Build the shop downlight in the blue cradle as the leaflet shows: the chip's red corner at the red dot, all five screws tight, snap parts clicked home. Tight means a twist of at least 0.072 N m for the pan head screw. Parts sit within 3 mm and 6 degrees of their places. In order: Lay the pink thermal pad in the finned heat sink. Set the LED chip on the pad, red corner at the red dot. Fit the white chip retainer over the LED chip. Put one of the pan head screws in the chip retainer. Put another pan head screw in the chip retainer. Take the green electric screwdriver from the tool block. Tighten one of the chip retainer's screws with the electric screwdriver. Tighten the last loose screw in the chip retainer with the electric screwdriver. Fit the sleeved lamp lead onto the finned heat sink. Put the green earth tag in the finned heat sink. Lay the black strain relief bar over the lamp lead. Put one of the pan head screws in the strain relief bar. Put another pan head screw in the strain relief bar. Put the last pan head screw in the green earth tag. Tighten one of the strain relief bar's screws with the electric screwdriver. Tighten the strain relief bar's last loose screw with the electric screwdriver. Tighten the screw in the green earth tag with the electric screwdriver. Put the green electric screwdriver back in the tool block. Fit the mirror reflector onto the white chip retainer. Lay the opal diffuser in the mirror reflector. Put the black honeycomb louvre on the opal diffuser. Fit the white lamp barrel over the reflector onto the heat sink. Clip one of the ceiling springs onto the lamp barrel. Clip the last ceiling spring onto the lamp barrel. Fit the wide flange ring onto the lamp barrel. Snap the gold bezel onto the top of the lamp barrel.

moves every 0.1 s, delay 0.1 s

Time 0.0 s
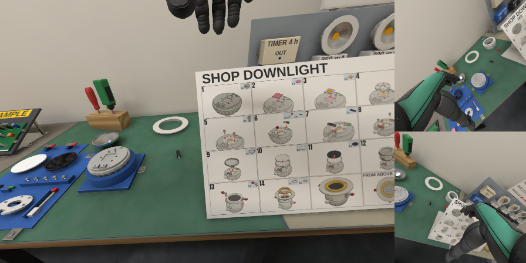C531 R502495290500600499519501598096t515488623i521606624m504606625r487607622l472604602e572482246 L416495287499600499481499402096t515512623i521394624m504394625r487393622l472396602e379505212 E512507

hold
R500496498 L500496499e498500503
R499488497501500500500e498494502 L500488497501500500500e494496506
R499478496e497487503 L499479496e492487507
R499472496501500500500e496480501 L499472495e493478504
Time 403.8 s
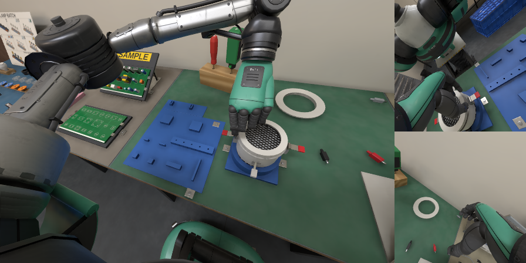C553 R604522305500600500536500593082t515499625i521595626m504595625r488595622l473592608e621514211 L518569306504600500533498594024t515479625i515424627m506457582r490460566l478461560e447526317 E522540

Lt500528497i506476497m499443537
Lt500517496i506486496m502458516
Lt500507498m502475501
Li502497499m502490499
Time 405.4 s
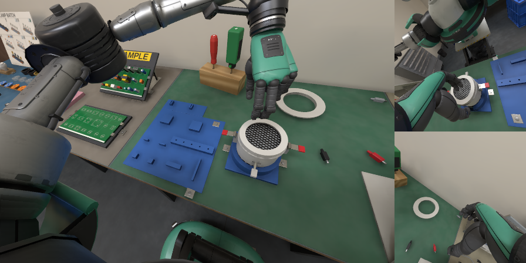C553 R604522305500600500536500593082t515498625i521595626m504595625r488595622l473592608e620513211 L530561316502600501487500599047t515484625i523421626m506422625r490460566l478461560e452523317 E522540

L518501515500480500500t500498499m500504499r500499500l501500499
L518501515501479500500t500499500m500501500
L518502515501480500500t500499500
L517504515500480500500
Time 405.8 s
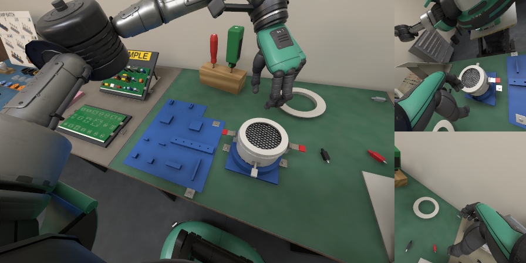C553 R604522305500600500536500593082t515499625i521595626m504595625r488595622l473592608e620513211 L537562322501600501460499592044t515483624i523424626m506425625r490460566l479461559e454522316 E522540

L517506515500480500500
L517508515500480500500e502499499
L517509515500480499500l500500501
L518509515500479499500
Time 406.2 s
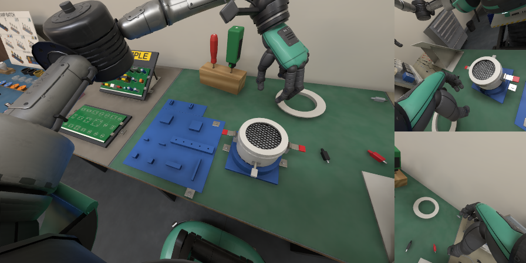C553 R604522305500600500536500593082t515499625i521595626m504595625r488595622l473592608e620513211 L544565328500600501436499577043t515483624i523424626m506424625r490460566l479461559e456522316 E522540

L518512515500479500500
L518513515500480500500
L518515515500480500500
L517516515501480499500
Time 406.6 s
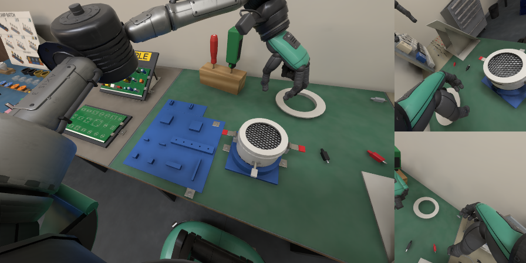C553 R604522305500600500536500593082t515499625i521595626m504595625r488595622l473592608e620513211 L552570334499600500417499555043t515483624i523424626m506424625r490459566l479461560e458524316 E522540

L518517514501480499500e506501499
L518518514500480500500e508500498
L518518515500480500500e510501498
L518519515500480500500e511503498
